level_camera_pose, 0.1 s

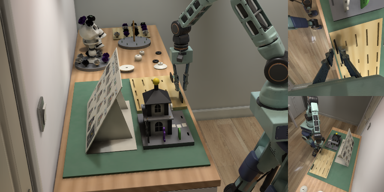R 141 821 1802, 0 100 1, -99 0 -13, 22. Base. Camera 918, -2 43 90, 100 4 0
R535705701500600501401500487022 B500500500

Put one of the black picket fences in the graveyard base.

R535706700
